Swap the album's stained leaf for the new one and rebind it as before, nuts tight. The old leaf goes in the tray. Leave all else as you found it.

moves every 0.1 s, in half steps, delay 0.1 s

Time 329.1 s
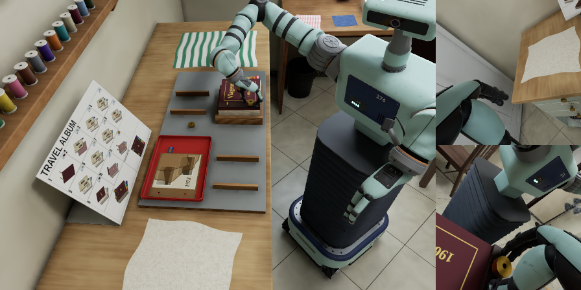C549 R517697474501600499598499482036t512515604i520564606m505563605e526638536 L567649333500600500583500556081t513510603i518411604m503410605e652635327

R503498500500392503500
R503498500500392503500
R502498501503392502500e481472440
R500496500503392502500
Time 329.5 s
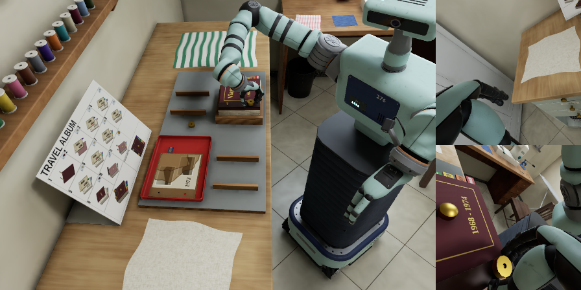C549 R517697474501600498586500552036t512515604i520564606m505563605e521636526 L567649333500600500583500556081t513510603i518411604m503410605e652635327

R502496501500392503500
R502496501500392503500
R502496501500392503500
R502498501499392502500
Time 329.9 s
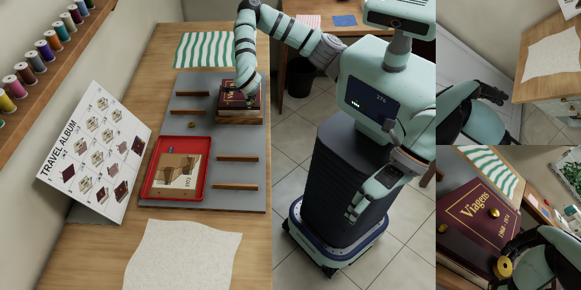C549 R517696474501600500520500598036t512515604i520564606m505563605e520629518 L567649333500600500583500556081t513510603i518411604m503410605e652635327

R502498501500400500500
R502496501500438500500
hold
hold
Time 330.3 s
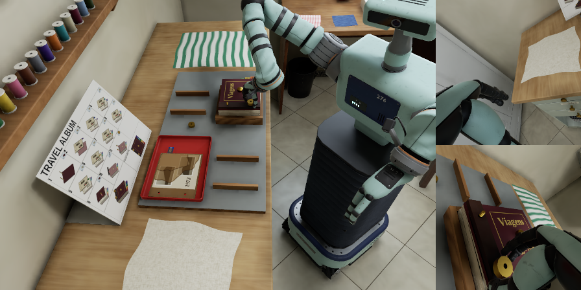C549 R517696474500600500452500588036t512515604i520564606m505563605e524625521 L567649333500600500583500556081t513510603i518411604m503410605e652635327

hold
hold
hold
R500498503
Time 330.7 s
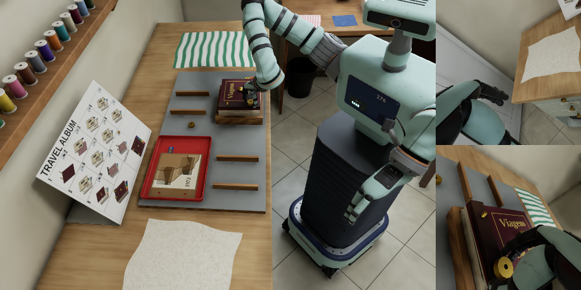C549 R516696474501600500452500588036t512515604i520564606m505563605e524625521 L567649333500600500583500556081t513510603i518411604m503410605e652635327

hold
hold
hold
Rt501505500i500494499m500496500
hold
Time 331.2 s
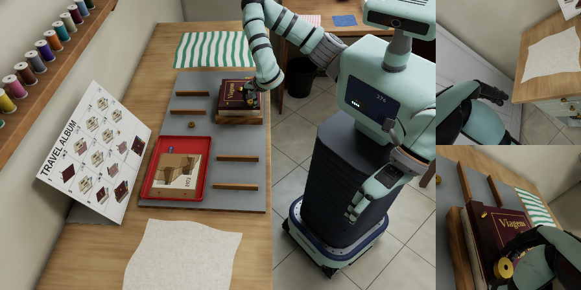C549 R516697474500600500453501588035t512515604i520564606m505563605e523625521 L567649333500600500583500556081t513510603i518411604m503410605e652635327

Rt500505500i500494500m500496500
Rt500504500i500496500m500496500
Rt500504500i500496500m500496500
Rt500504500i500495500m500496500
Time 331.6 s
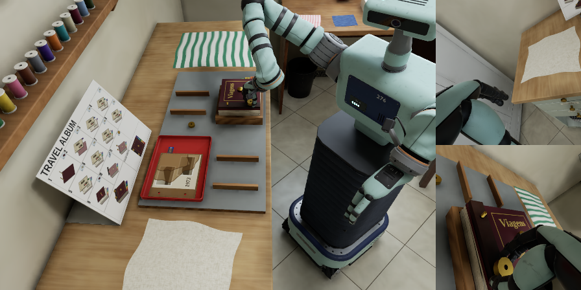C549 R516697474500600500453501588023t513521604i520556605m505558605e524625521 L567649333500600500583500556081t513510603i518411604m503410605e652635327

Rt500504500i500495500m500501500
Rt500504499i500499499m500498499
Rt501513496i499495498m500494498
Rt502521493i498491497m499489496
R502496501500512500500
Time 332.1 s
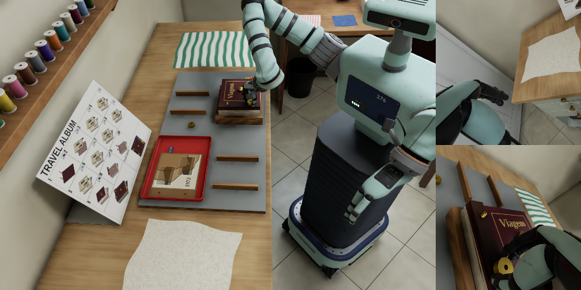C549 R516697474500600500453501588019t513524604i520554605m506556605e523625521 L567649333500600500583500556081t513510603i518411604m503410605e652635327

R500496503502534501500t502520493i499490497m499489496e494496481
R502496504502562501500t502520493m500489496
R503496502499588502500t502522492i499490497m500489496
R502498501499602502500t502523491
